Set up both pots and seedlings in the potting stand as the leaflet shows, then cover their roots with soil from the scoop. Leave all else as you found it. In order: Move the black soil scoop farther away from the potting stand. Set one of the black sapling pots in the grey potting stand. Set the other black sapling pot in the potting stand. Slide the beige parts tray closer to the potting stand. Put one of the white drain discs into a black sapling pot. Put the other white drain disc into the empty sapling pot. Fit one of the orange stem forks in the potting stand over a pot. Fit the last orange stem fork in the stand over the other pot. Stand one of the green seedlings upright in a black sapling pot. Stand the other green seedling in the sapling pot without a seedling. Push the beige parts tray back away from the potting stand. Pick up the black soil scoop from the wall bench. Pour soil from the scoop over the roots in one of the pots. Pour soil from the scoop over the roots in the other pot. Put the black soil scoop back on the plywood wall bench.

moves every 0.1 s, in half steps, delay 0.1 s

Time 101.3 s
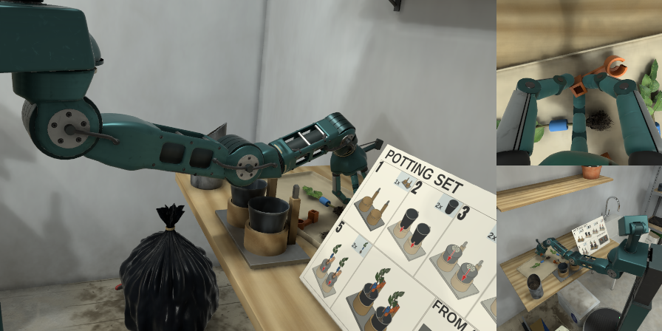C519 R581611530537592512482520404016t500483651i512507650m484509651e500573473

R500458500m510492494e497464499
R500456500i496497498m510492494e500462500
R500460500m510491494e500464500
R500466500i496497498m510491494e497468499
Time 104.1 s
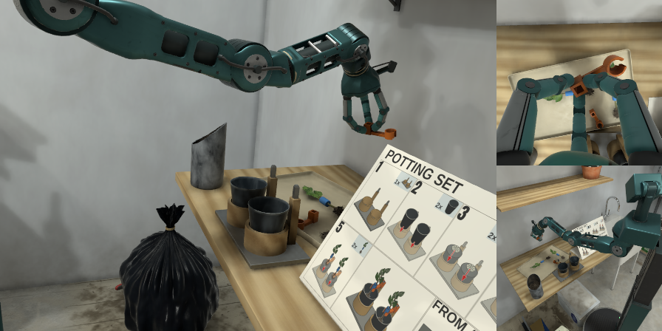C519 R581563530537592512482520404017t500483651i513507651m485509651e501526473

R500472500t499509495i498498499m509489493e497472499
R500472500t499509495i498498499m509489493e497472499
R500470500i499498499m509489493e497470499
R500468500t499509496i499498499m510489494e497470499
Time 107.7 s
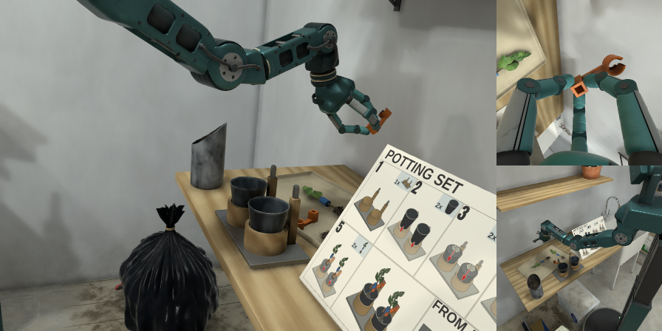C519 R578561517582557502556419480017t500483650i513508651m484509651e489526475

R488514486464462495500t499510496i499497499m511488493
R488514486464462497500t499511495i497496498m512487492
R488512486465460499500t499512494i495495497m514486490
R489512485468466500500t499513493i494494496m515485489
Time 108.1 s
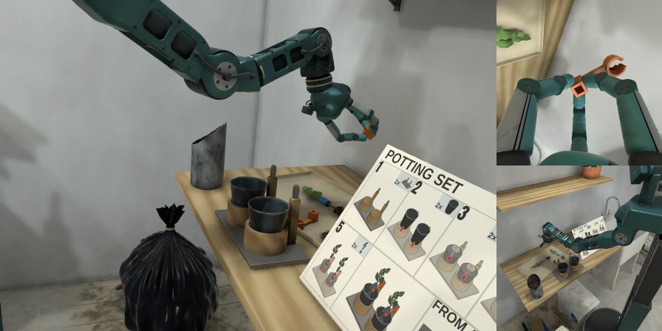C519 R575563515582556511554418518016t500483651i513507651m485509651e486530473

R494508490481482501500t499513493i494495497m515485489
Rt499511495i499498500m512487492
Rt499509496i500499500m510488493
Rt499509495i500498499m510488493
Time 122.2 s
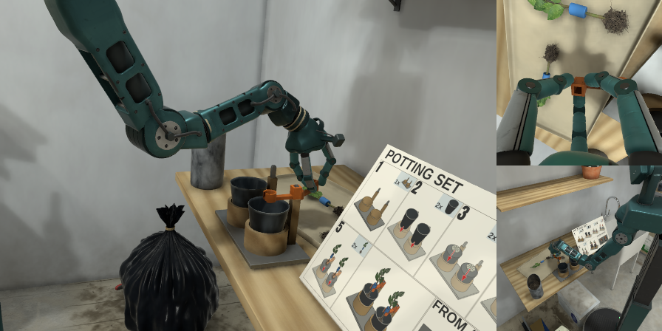C519 R547592506529595508407530477018t500482652i515509652m485509652e463556458

R473404498500514500500m517490490
R464414495499520503500
R441448492499532503500
R421482491498542501500
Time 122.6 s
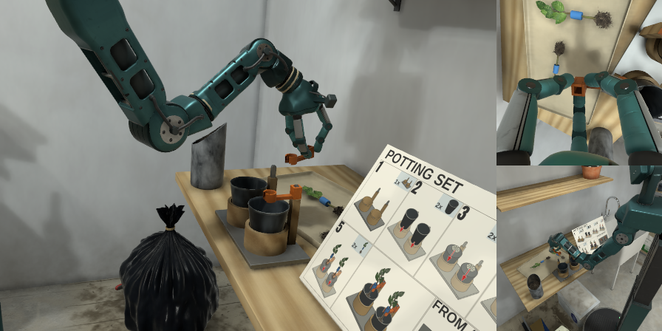C519 R541572505529595505405530487018t500483652i515509652m485509652e464554462

R416506491498544501500
R425516492498538501500
R457528494498524501500
R484538498
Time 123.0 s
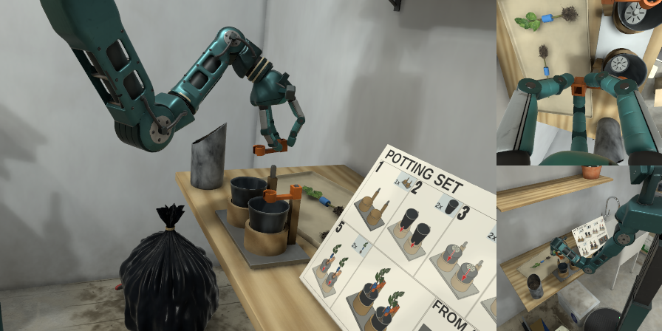C519 R524571503529595496406530515018t500483652i515509652m485509652e456556464

R499528498t500511495i485491491m515492492
R502510499t500508497i487492493m512493494
Ri487492493
Rt500508496i487492493
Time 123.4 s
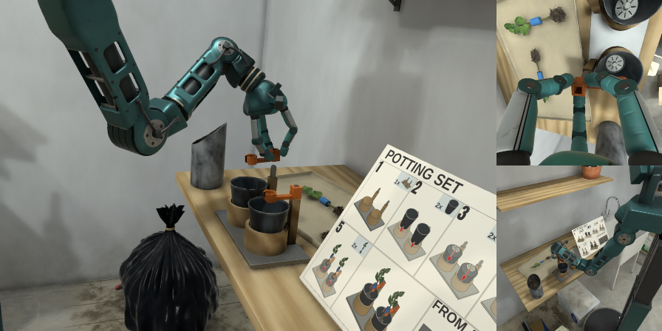C519 R522576503529596494406529518018t500482652i515509652m485509652e454557463

R498500501t500509496m512493493
R500502500499502503500
R501504497500504504500
R501506497499506507500
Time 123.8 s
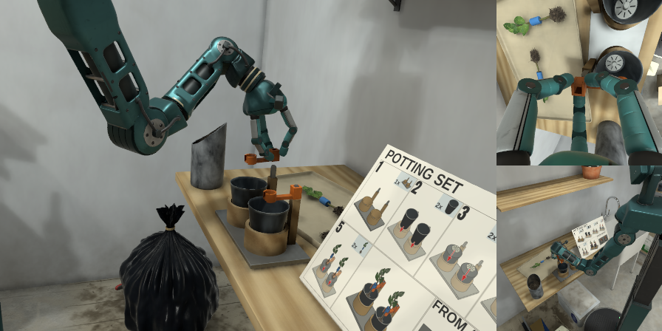C519 R522576503528596494406529519018t500482652i515509652m485509652e454557463

R502506499499506507500
R500508500
R499514498499502503500
R499520498
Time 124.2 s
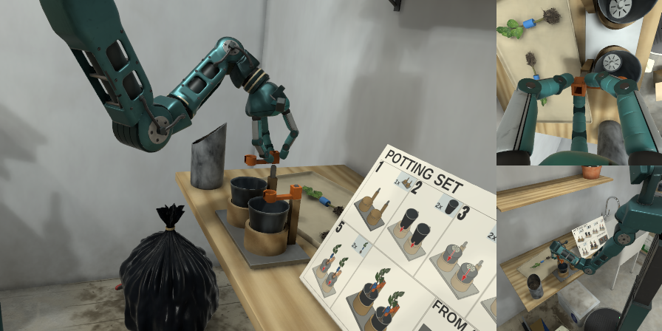C519 R522578503524597492406525522018t500482652i515509652m485509652e455556464

R500522500
R500524500
R500522500i487491492m513492493
R498522501i487492492m512493493
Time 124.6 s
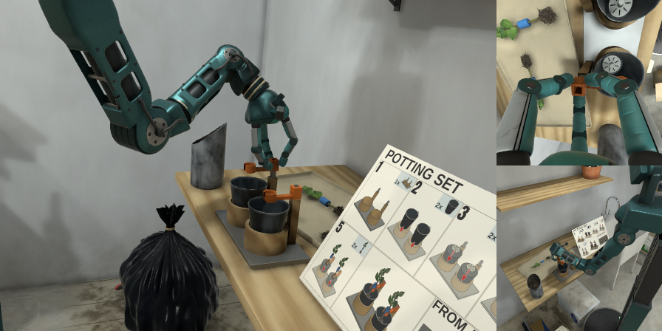C519 R522583502523597492406524522018t500482652i515509652m485509652e455557463

R498520501
R498514501i488492493
Rt500510495i486491491m514492492
Ri487491492m513493493
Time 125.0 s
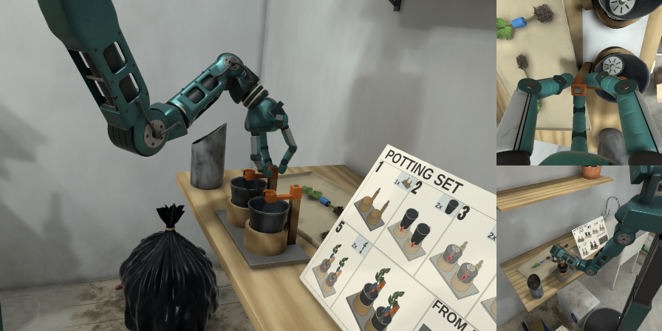C519 R522586502523597492406525522018t500482652i515509652m485509651e454557462

Rt500511495i485490491m515492492
Rt500509496i488492493m512493494
Rt500503499i496497498m504498498
Rt500499500i501500500m499500500
Rt500499500i501501500m499501500
Rt500498500i502501500m499501500
R500502500t500498500i502501500m498501500
Rt500496500i504502500m497502500
R500500500
Rt500499500i504502501
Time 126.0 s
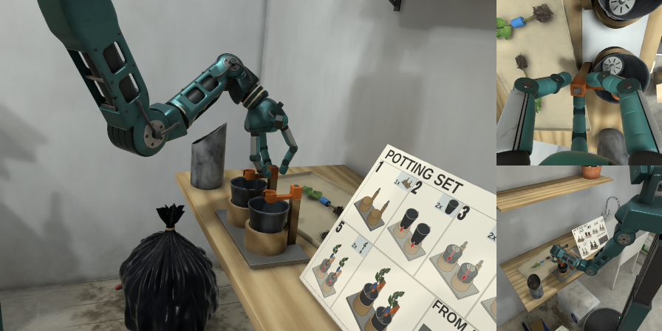C519 R522587502523597492406524522025t500478652i517510651m482510652e454557462

hold
Ri501500500
Rt500499500m499501500
Ri501500500
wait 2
R501474502504502500500t500497500i503502500m497502500
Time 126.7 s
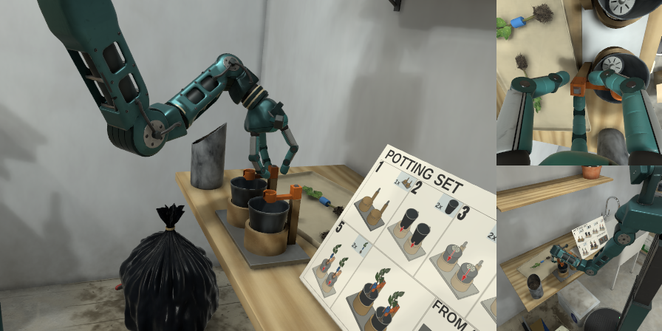C519 R522587502523597492406524522031t500476652i521512652m480512652e454557462

R503452503510506503500t500496500i504502500m496502500
R509448507519512505500
R516458513530518505500
R521472515539522506500
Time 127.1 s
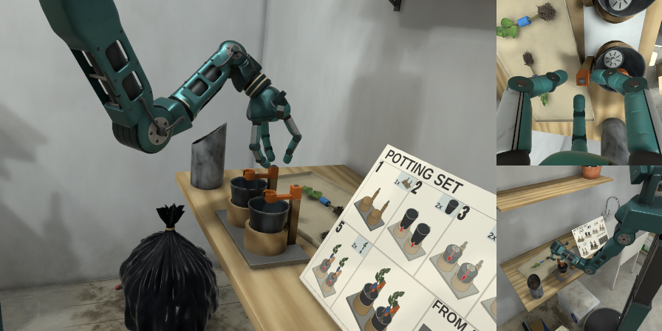C519 R523579503521598498406521528038t500472652i524514652m476514652e456556464

R523486514542524509500
R524490516544524508500
R524492516544526508500
R522496517542528509500
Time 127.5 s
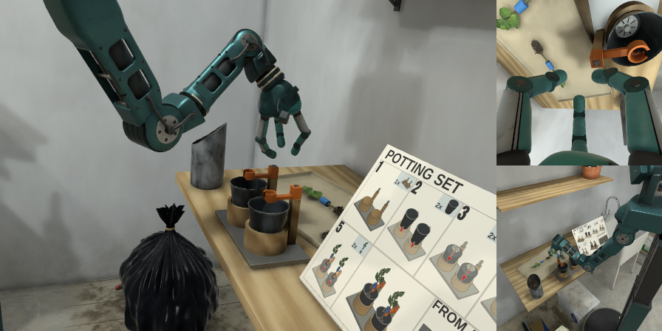C519 R527575508519595525413504548040t500472652i525514652m476514652e461555462

R522496517542528509500
R522496517541528511500
R522494517541530511500
R522494517539530512500
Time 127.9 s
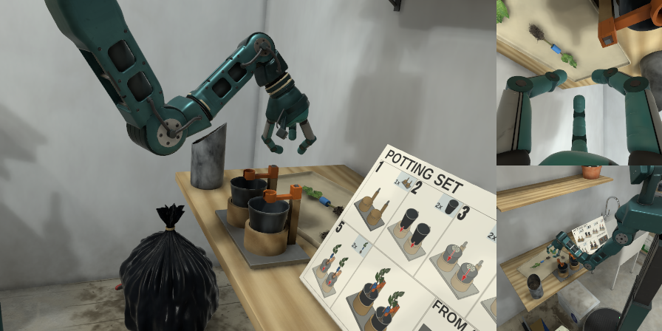C519 R532573512520584550425481563040t500472652i525514652m476514652e463555459

R522496517538530515500
R522496517538532515500
R520494518537534515500
R520496518535534518500
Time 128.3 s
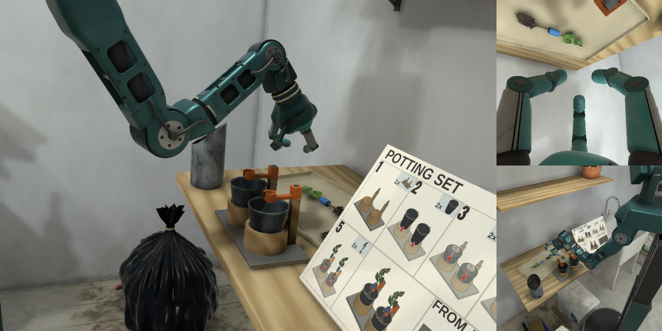C519 R537572516527569567444454569040t500472652i525514652m476514652e465555456

R520494518535532518500
R520494518534532519500
R520496518534534519500
R521496520532536521500
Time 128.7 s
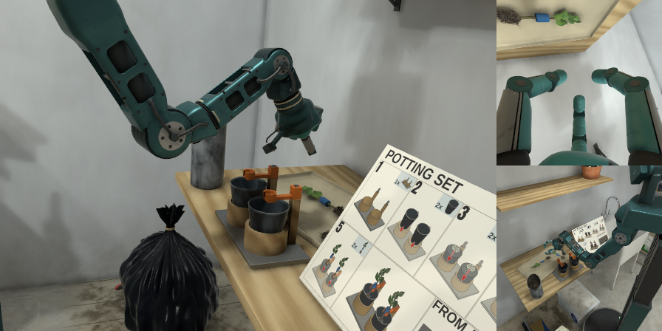C519 R542570521536554576469431565040t500472652i525514652m476514652e466555455

R518496518531536522500
R518494518531536522500
R518494518529536523500
R521494520527536524500
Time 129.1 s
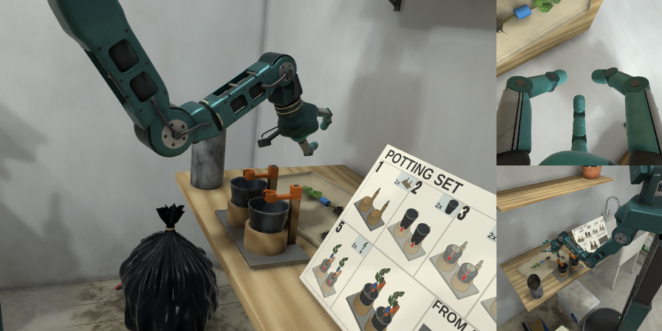C519 R547569525549543576497414551040t500472652i525514652m476514652e467554456

R521494520528536525500
R518494518526534526500
R518494518526534526500
R519492520524536527500
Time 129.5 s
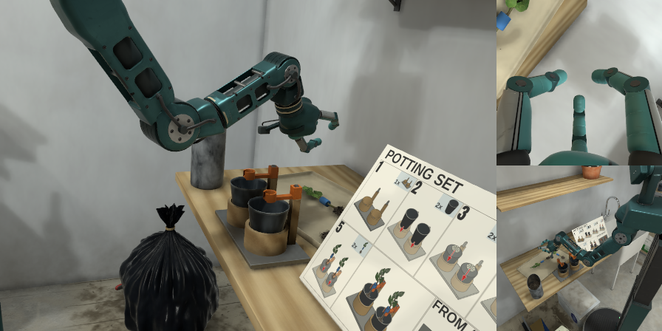C519 R551568529562538569525408529040t500472652i525514652m476514652e469552459

R518494518525536529500
R518492518523536530500
R518494518521536530500
R519492520521536530500
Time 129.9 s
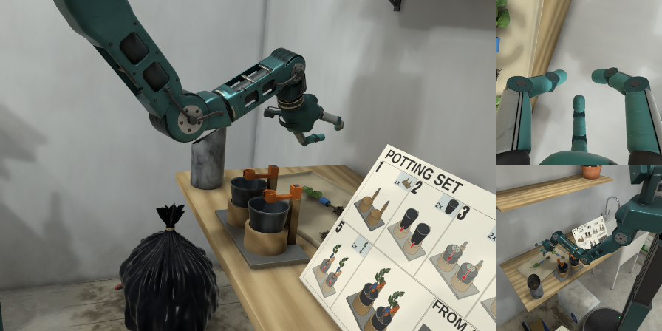C519 R556566532571541558548413502040t500472652i525514652m476514652e473548463

R521494520521534530500
R521492520520534533500
R518492518518534534500
R518492518518534534500
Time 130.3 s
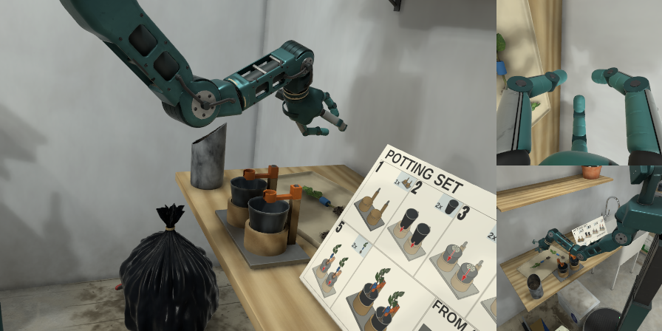C519 R560565536574550545564428474040t500472652i525514652m476514652e478542468

R520492518518534534500
R520492518518534534500
R519492516517532530500
R515494511514524523500
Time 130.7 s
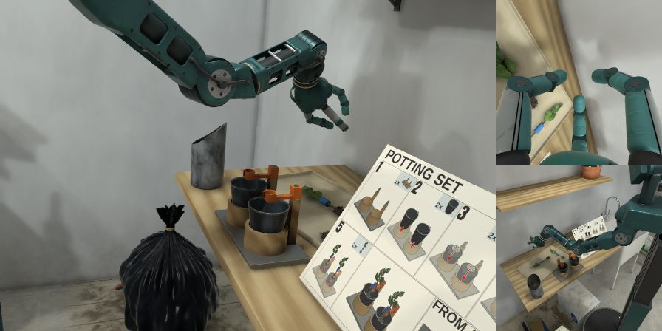C519 R565564540570563534570450448040t500472652i525514652m476514652e485533473

R510496509509516518500
R504498505506508509500
hold
R500500500500500500500
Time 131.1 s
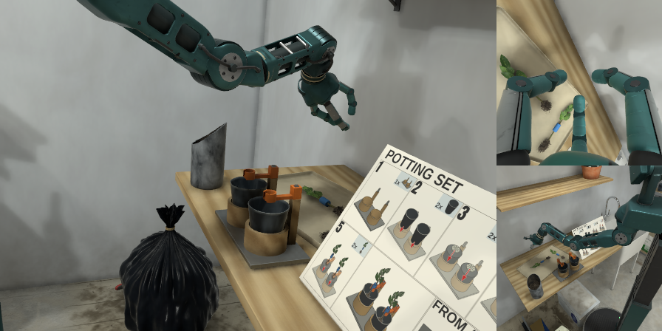C519 R567563542566569530567464436040t500472652i525514652m476514652e488526475

R500498500
R500500500
R500508500e499508498
R500518500e500518500
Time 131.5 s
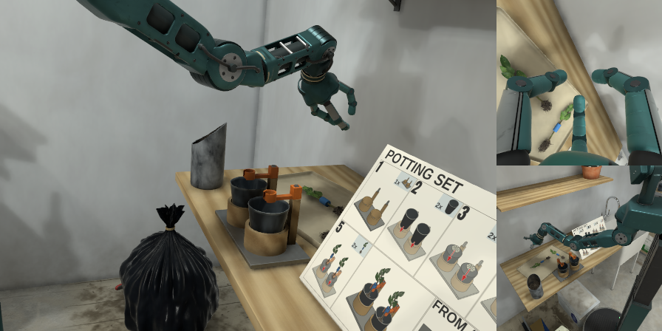C519 R567563542566569529567464435040t500472652i525514652m476514652e488526475

R500530500e500532500
R500542500e500542500
R500552500e499546498
R500554500e497546499
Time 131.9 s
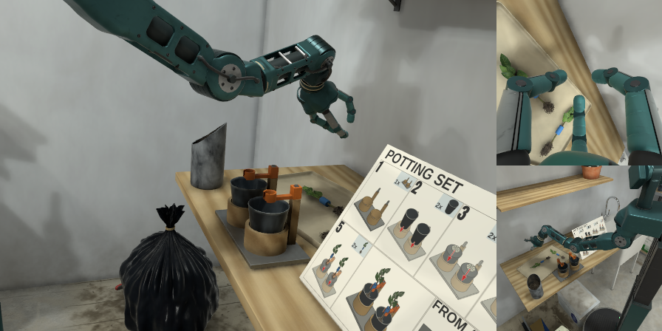C519 R567570542566569530567464436040t500472652i525514652m476514652e488533475

R500548500e500544500
R498544501e500544500
R500542500e500542500
R500542500e500542500
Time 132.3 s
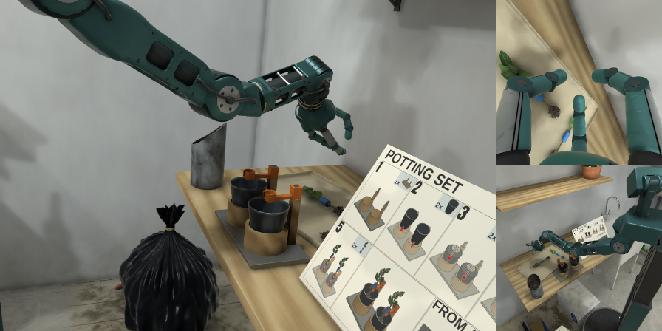C519 R567580542566569530567464436040t500472652i525514652m476514652e488542475

R500540500e500542500
R500540500e500542500
R500542500e500542500
R500542500e500542500
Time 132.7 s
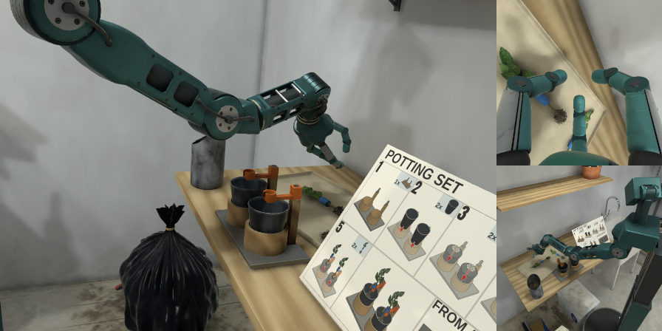C519 R567590542566569530567464436040t500472652i525514652m476514652e488552475

R500542500e500542500
R500540500e500542500
R500534500e500542500
R500522500e500534500
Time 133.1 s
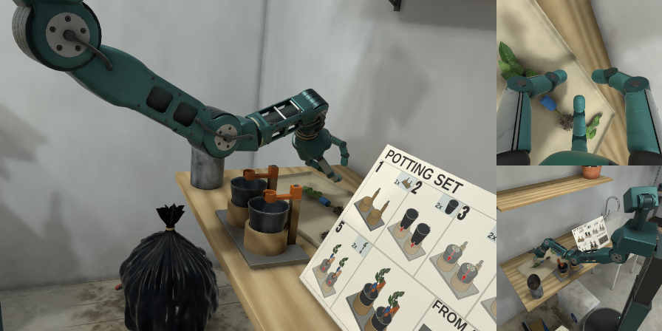C519 R567599542566569530567464436040t500472652i525514652m476514652e488561475

R500510500
hold
hold
hold
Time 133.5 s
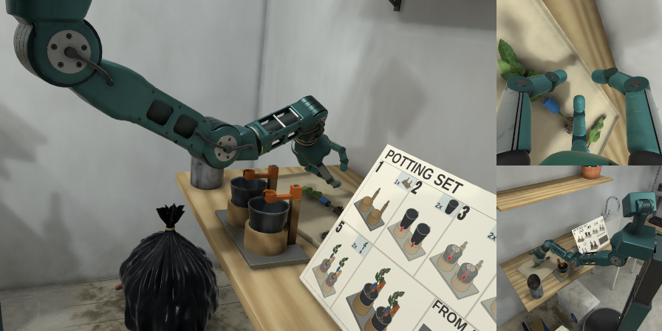C519 R567602542566569530567464436040t500472652i525514652m476514652e488565475

hold
R509522505t500502500i499499500m501500500
R515540511501502502500t500507500i494497500m506497500
R512542508t500511500i490494500m509495500
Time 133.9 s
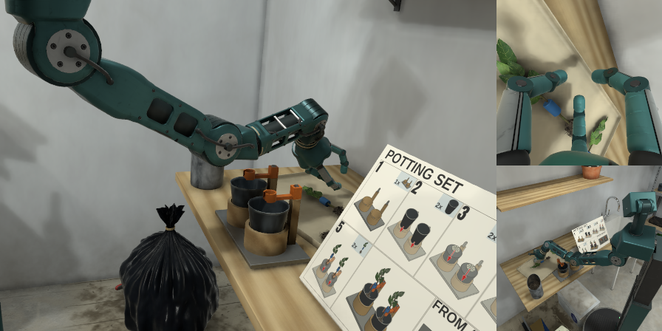C519 R568605543566570529567464435038t500473652i524514652m476514652e489564475

R506538504t500511500i490494500m509495500
R500536500t500502499i498499499m502499499
R495530498499500503500t500506497i492495496m508495496
R484520492496500510500t500502500i498499500m503498500
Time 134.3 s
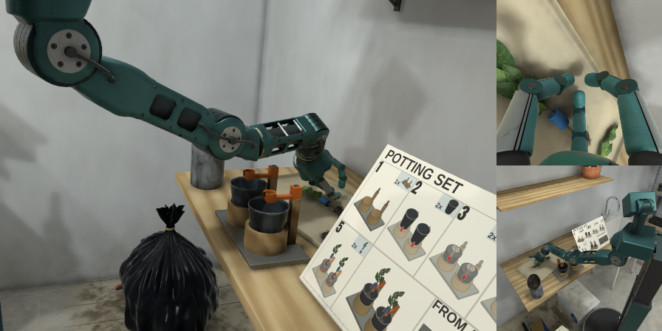C519 R569613543565570529567464435019t500483652i516509652m484509651e490561476

R474506489493500516500t500503500i495497499m504498499
R470504484490500519500t500506498i491495496m508495496
R468502485490500519500t500512494i484491490m515491491
R469500487490500519500t500509495i488493492m512493493
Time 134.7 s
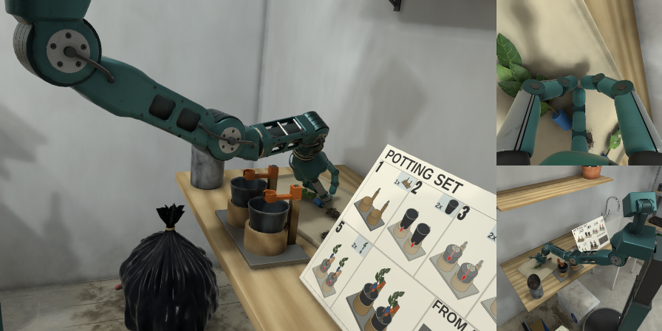C519 R563615541557579525571469437002t500490649i507504649m492505648e490561476

R469498487491500521500t500504499i495497498m505497498
R469498487491500521500t500497502i503502502m496502502
R470498484490500519500t500494503i506504504m493504504
R471500486490500519500t500494503m494503504
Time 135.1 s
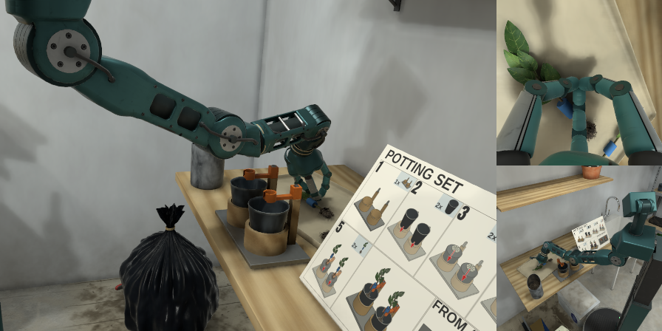C519 R556615538544587520575476438002t500490650i508504649m492505649e491560476

R471498488490500519500
R477488490493500516500i502501501
R487476495496500510500
R497466497
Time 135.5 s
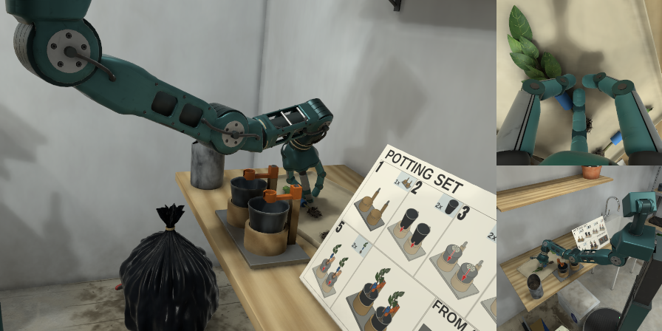C519 R550613535533593515578482440013t500485652i512507652m487508652e492558477

R503464501
R503476501
hold
hold
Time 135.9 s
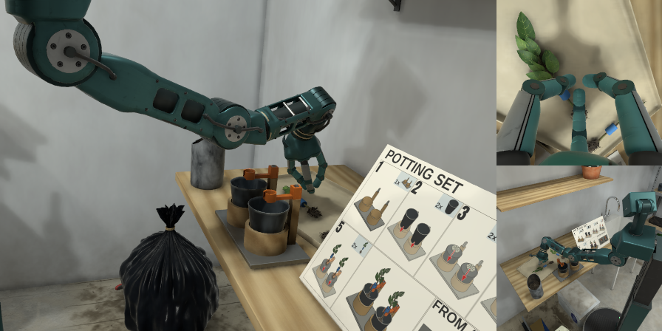C519 R551607535532594514578482440013t500485653i512507652m487508652e493556477

hold
R496492502499510503500t500494500i505503501m495503500
R491484504498520505500t500488500i510506501m490505500
R483476507494530507500t500488500i511506500m489506500
R479470506493538509500t500492500
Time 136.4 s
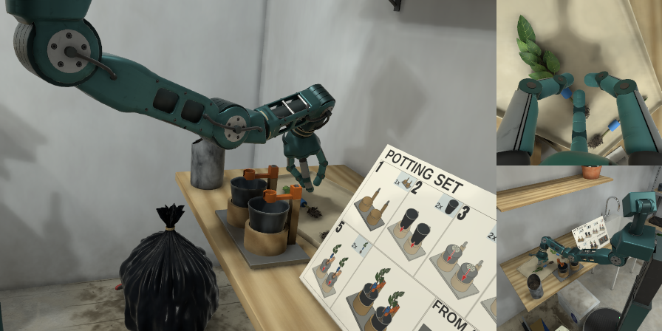C519 R550606535531594511574483434023t500480653i517510653m483510652e492556478

R479466506493542509500
R479466506493542509500
R479466506494542511500
R481470506494542511500
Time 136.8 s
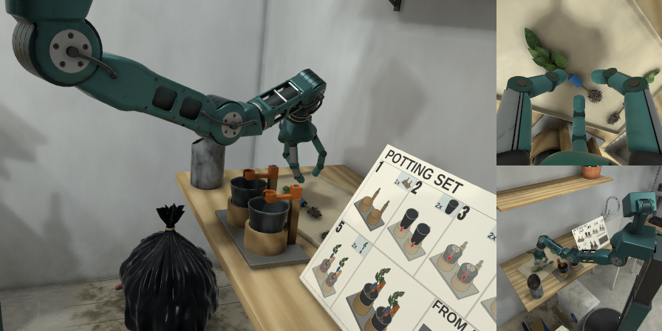C519 R545599536526597498552484416039t500472653i524514652m476514652e490555482

R484486504495536509500
R489506500496526506500
R497522497497514503500
R503532497
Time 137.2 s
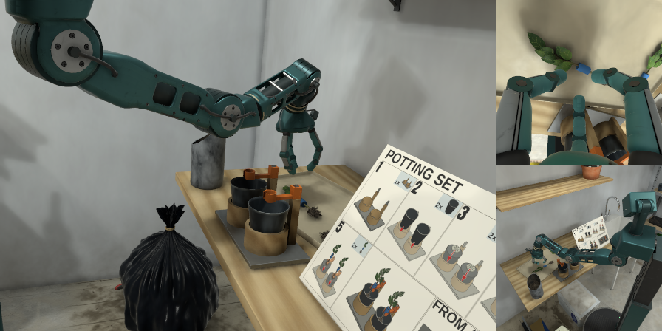C519 R541596537517598488530483406040t500472653i524514652m475514652e489552484

R503524497
hold
hold
hold
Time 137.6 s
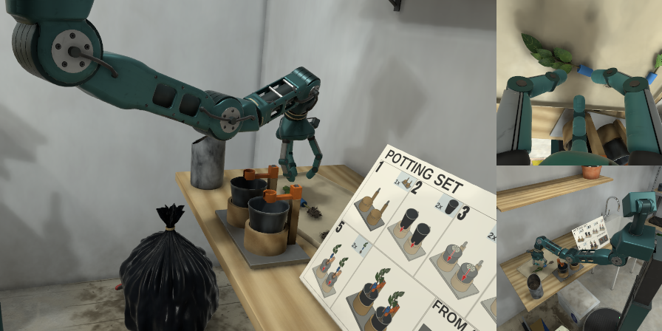C519 R542600536517598487528483405040t500472653i524514652m475514652e489553484

Rt500508502i501501500m499500500
Rt500518495
Rt500520493
Rt500521490
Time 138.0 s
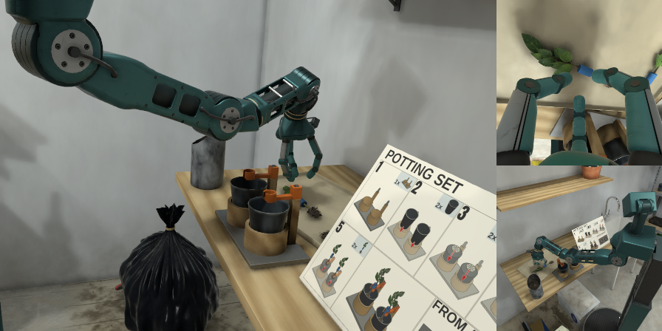C519 R542600536517598487528483406032t500484651i525514652m475515652e489553484

Rt500517492
Rt500515492
Rt500514492
Rt500512493
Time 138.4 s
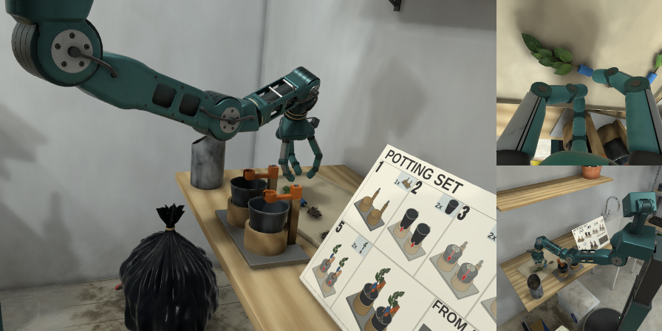C519 R542600536517598487528483406026t500506640i525515652m475515652e489553484

Rt500508495
Rt500503496
Rt500500498
Rt500499499
R500504500t500499498
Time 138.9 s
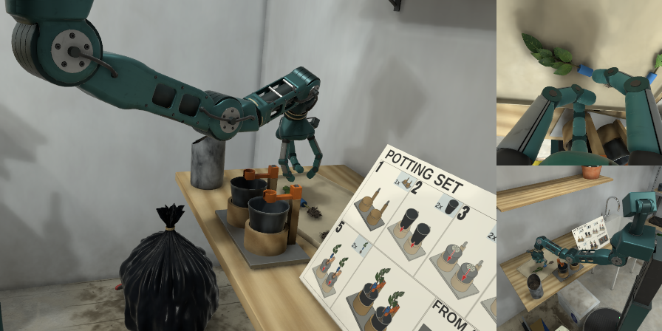C519 R542600536517598487528483406033t500516633i525515652m475515652e489553484

R504518498t500500498
R505536496t500501497
R505540496t500501497
R505538496t500501497
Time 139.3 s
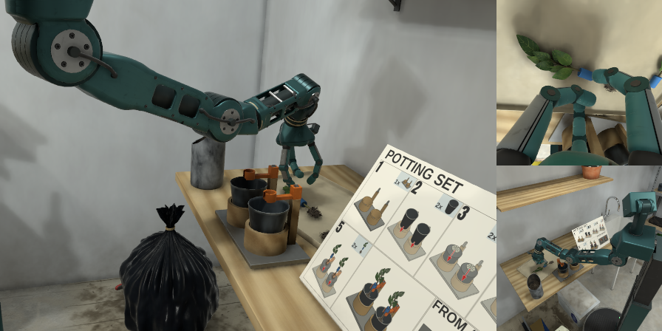C519 R542605536516598487528483406033t500516630i525515652m475515652e489554484

R506532498t500501496
R506532498t500502496
R503530497t500501498
R503526497
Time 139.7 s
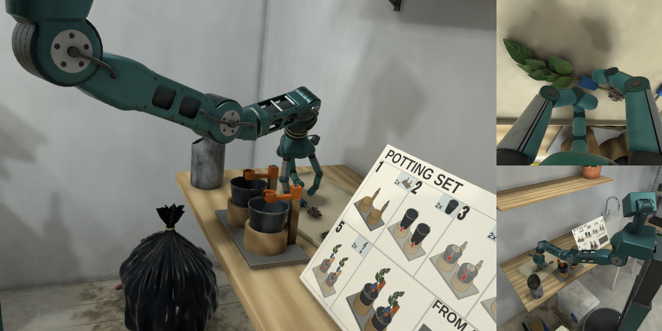C519 R543613535517598487528483406034t500518625i525515652m475515652e489555483

R501516497
Rt500500501
R500500500
Rt500500502
